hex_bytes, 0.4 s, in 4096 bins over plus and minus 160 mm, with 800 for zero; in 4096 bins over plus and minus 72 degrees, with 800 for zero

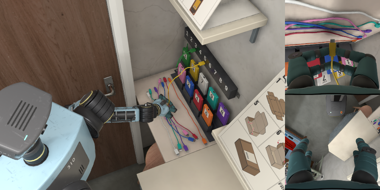R -129 675 121, 0 100 0, 49 0 87, 112, tips 19 -66 131, 19 66 131, -19 66 131, -19 -66 131. L 62 1176 816, 51 60 62, -65 -21 73, 6, tips 19 11 107, 19 -11 108, -19 -5 107, -19 5 107. Base. Camera 1240, -5 80 60, 100 6 0

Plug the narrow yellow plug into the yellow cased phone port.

8047FE7FF8008008000008008008008008008008008008008008008005C8A4388488C7CF838FFF800800800800800800800800800800800800800800800
